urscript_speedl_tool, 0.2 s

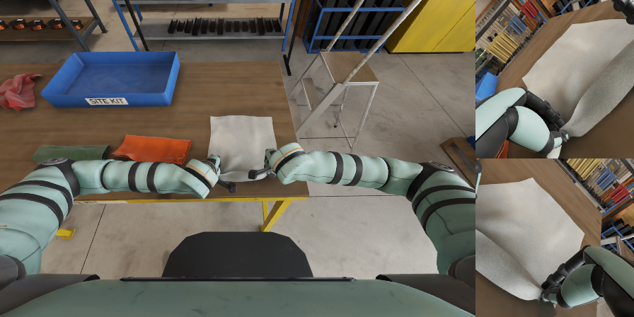R 97 521 274, -4 100 -8, 3 8 100, 0, tips 12 32 105, 18 40 105, 4 40 105. L -69 544 270, 3 100 2, -3 2 -100, 1, tips 14 -32 103, 18 -45 104, 3 -46 104. Base. Head 0 55. Camera 557, 0 86 52, 100 0 0

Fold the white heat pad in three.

speedl(in_tool([0.000, 0.000, 0.000, 0.00, 0.00, 0.00]), a=5) # right
rq_move(255) # right
set_thumb([0.000, 0.000, 0.000]) # right
set_index([0.000, 0.000, 0.000]) # right
set_middle([0.000, 0.000, 0.000]) # right
speedl(in_tool([-0.003, -0.005, 0.000, 0.00, 0.00, 0.00]), a=5) # left
rq_move(254) # left
set_thumb([0.000, 0.006, 0.005]) # left
set_index([0.000, 0.000, 0.000]) # left
set_middle([-0.001, -0.005, -0.001]) # left
set_base([0.000, 0.000, 0.00])
set_head([0.00, 0.00])
